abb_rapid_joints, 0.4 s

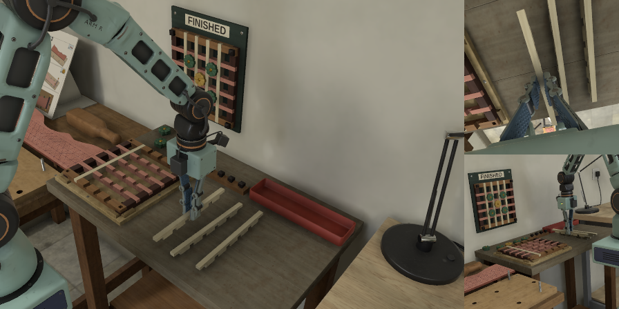R joints 17 20 4 119 -2 41 -12, 430 -98 51, 0 0 -100, 1 -100 0, 11. Torso joints 320. Base. Camera -151 -636 725, 67 50 -55, 62 -78 5
MoveAbsJ [17.1,19.9,4.2,118.9,-2.5,41.2,-12.0], vmax, fine, tool0;
g_MoveTo 10.9;
Set_torso [320.0];
Set_base [0.0,0.0,0.0];

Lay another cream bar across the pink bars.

MoveAbsJ [8.6,16.7,6.6,118.5,-3.0,45.0,-0.8], vmax, fine, tool0;
g_MoveTo 6.1;
Set_base [0.2,0.2,0.0];
